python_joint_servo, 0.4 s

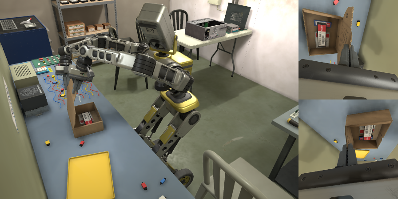R joints 103 44 -97 79 -60 66 -60, 563 -158 175, 21 54 -82, -98 6 -21, 2. L joints 125 13 -109 79 -77 74 -30, 545 28 250, 43 -2 -90, 90 -5 43, 2. Torso joints 271. Base. Camera 654 1000 815, -39 -73 -56, -89 46 1
right.servo_j([1.792, 0.770, -1.685, 1.374, -1.056, 1.144, -1.043])
right.gripper.move(0.002)
left.servo_j([2.176, 0.232, -1.899, 1.382, -1.348, 1.297, -0.524])
left.gripper.move(0.002)
torso.move(0.271)
base.move(0.000, 0.000, 0.000)

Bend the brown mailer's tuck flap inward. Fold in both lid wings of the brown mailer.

right.servo_j([1.784, 0.764, -1.688, 1.370, -1.058, 1.139, -1.044])
right.gripper.move(0.000)
left.servo_j([2.223, 0.272, -1.949, 1.570, -1.514, 1.177, -0.335])
left.gripper.move(0.000)
